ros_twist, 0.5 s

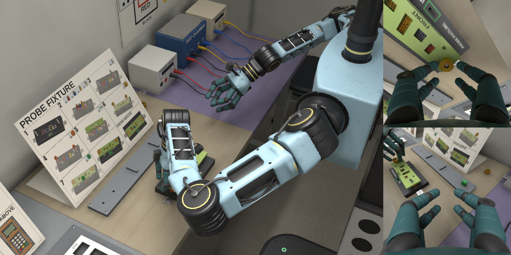R 455 -83 113, 53 63 -57, 77 -64 0, 25, tips 19 -20 131, 19 20 131, -19 21 131, -19 -21 131. L 435 249 65, 9 9 -99, -72 69 0, 32, tips 18 25 131, 19 -24 131, -19 -24 131, -19 24 131. Base. Camera -65 999 1080, 36 -65 -67, -87 -49 0

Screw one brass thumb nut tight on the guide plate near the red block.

right_twist: {linear: {x: 0.000, y: 0.000, z: 0.000}, angular: {x: 0.00, y: 0.00, z: 0.00}}
right_gripper: {position: 0.024}
right_thumb: {thumb_x: 0.000, thumb_y: 0.000, thumb_z: 0.000}
right_index: {index_x: 0.000, index_y: 0.000, index_z: 0.000}
right_middle: {middle_x: 0.000, middle_y: 0.000, middle_z: 0.000}
right_ring: {ring_x: 0.000, ring_y: 0.000, ring_z: 0.000}
left_twist: {linear: {x: -0.034, y: 0.000, z: 0.001}, angular: {x: 0.01, y: 0.00, z: 2.06}}
left_gripper: {position: 0.032}
left_thumb: {thumb_x: 0.000, thumb_y: 0.000, thumb_z: 0.000}
left_index: {index_x: 0.000, index_y: 0.000, index_z: 0.000}
left_middle: {middle_x: 0.000, middle_y: 0.000, middle_z: 0.000}
left_ring: {ring_x: 0.000, ring_y: 0.000, ring_z: 0.000}
cmd_vel: {linear: {x: 0.000, y: 0.000}, angular: {z: 0.000}}
